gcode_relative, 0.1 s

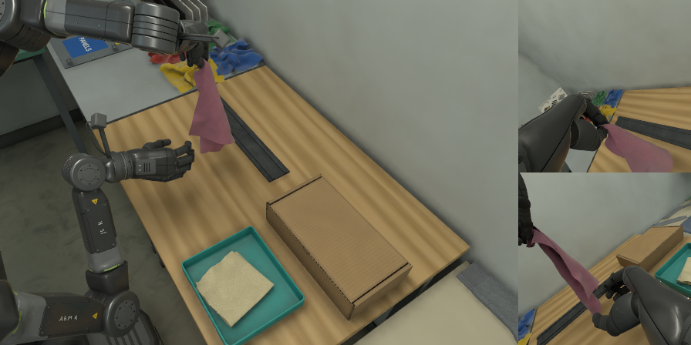R 493 4 183, 68 59 -44, 66 -75 0, 34, tips 15 22 124, 21 71 126, 4 71 125, -13 72 122, -28 74 109. L 595 34 345, 17 18 -97, -68 -69 -25, 0, tips 10 -50 120, 18 -55 126, 4 -57 126, -13 -48 122, -27 -51 109. Base. Camera 298 -649 841, 36 55 -76, 84 -54 0

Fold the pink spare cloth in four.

T1 G91 G1 X5.2 Y2.8 Z0.3 A0.0 B0.0 C-0.5 S34.4
